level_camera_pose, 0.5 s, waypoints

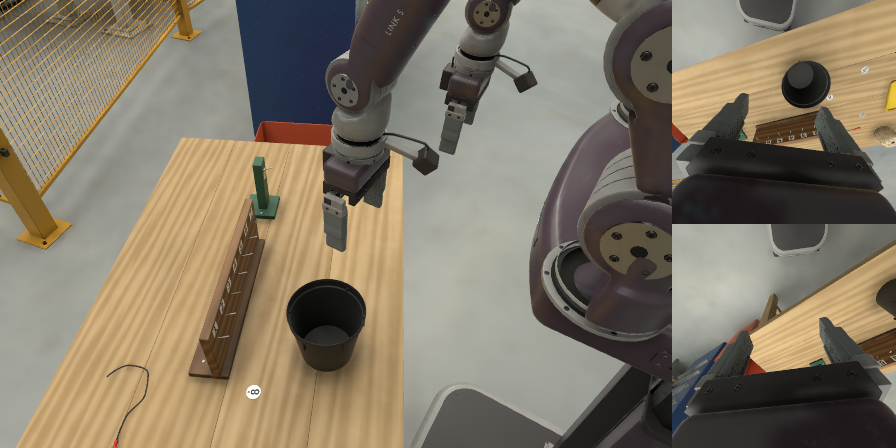R 221 506 732, -3 100 1, -47 0 -88, 94. L 30 496 497, 0 100 0, -53 0 -85, 94. Camera 782, 0 71 70, 100 0 0
R555627433497600501453500412094 L508624374500600500447500415094

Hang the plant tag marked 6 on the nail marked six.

R525637445469594512507514401094
